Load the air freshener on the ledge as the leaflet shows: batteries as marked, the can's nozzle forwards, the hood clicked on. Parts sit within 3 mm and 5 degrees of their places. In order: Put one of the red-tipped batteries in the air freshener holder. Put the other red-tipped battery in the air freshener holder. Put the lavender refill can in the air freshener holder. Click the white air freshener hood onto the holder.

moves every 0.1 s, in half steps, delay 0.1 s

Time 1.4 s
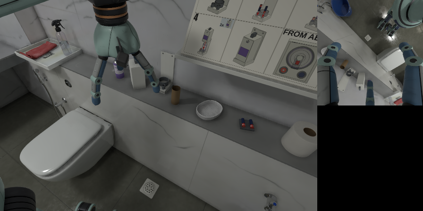C545 R480565334500600499403500523142t500418647i571541647m429541647e411526286

hold
R500504500
R500514500e499514501
R501528501e499528504
R501540501e497538506
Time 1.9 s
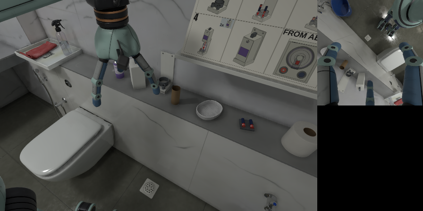C545 R480567334500600499403500523142t500418647i571541647m429541647e411527286

R500548500e496540504
R499552501e495544506
R499546501e496546507
R501542501e496546510
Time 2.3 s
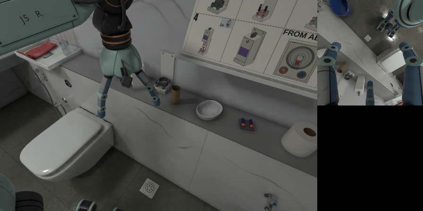C545 R480577334500600499403500523142t500418647i571541647m429541647e410536287

R501540501e496546510
R500544500e495546512
R500542500e495546512
R500540500e496546513
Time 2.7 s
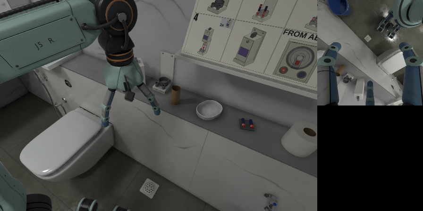C545 R480588334500600499403500523142t500418647i571541647m429541647e409546289

R500540500e495546512
R500536500e495544512
R499534499e495542512
R500536497e493542510
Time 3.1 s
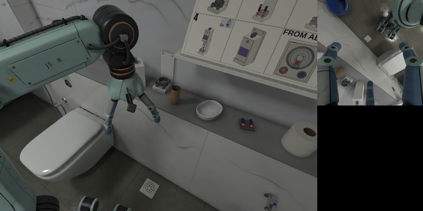C545 R480595334500600499403500523142t500418647i571541647m429541647e408556292

R500530497e496540510
R499520499e498530509
R499508499
hold
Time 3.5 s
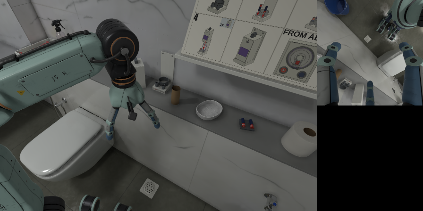C545 R480601334500600499403500523142t500418647i571541647m429541647e407564294

hold
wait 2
B500499500
B500496500
B499492500
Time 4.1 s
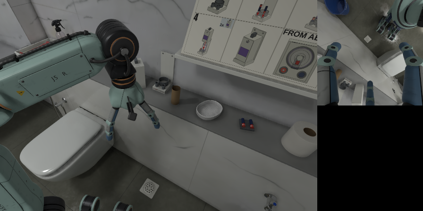C545 R480601334500600499403500523142t500418647i571541647m429541647e407564294

B499487500
B498483500
B498480500
B498478500
